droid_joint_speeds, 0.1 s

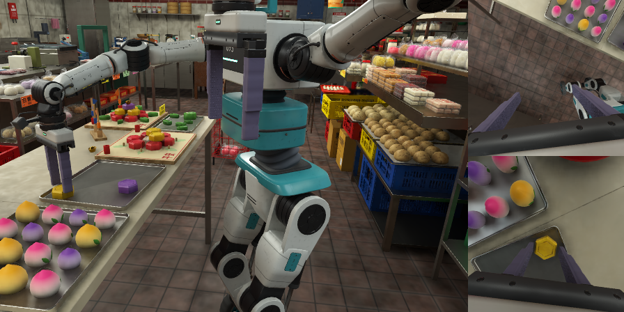R joints 87 6 -111 42 -76 74 9, 611 -112 39, 0 0 -100, 41 -91 0, 62. L joints 9 117 8 113 122 -95 25, 325 407 323, 0 0 -100, 0 -100 0, 128. Torso joints 376. Base. Camera 562 933 467, -40 -85 -34, -91 41 2

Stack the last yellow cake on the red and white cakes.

[-0.02, 0.00, 0.00, -0.01, -0.01, -0.02, 0.00, 0.51, 0.01, 0.00, 0.00, 0.00, 0.00, 0.00, 0.00, 0.00, 0.000, 0.000, 0.000, 0.00]
